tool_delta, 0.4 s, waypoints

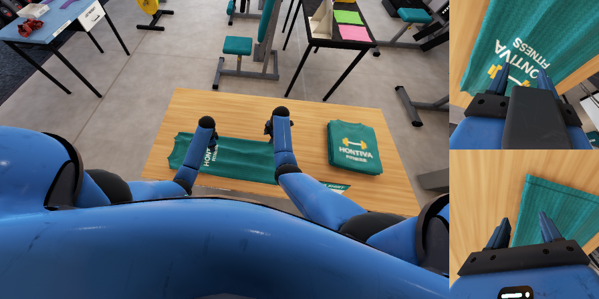R 271 799 467, 0 100 0, 30 0 -95, 58. L -82 797 409, 0 100 0, 32 0 -95, 58. Base. Camera 885, 0 90 43, 100 0 0

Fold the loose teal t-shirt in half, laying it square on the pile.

R465474499501500447500 L606622500500500449500 B500500500
